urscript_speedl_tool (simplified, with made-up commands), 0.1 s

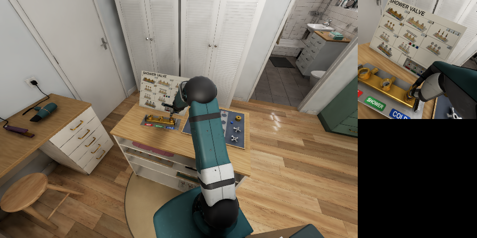R -58 674 713, -35 94 2, 24 7 97, 0, tips 15 37 124, 16 55 126, 7 44 68. Base. Head -21 46. Camera 774, 0 71 70, 100 1 0

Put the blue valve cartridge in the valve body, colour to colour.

speedl(in_tool([0.002, 0.001, 0.005, 0.00, 0.00, 0.00]), a=5)
rq_move(255)
set_thumb([0.000, 0.000, 0.000])
set_index([-0.002, 0.012, 0.002])
set_middle([0.000, 0.000, 0.000])
set_base([0.000, 0.000, 0.00])
set_head([0.00, 0.00])
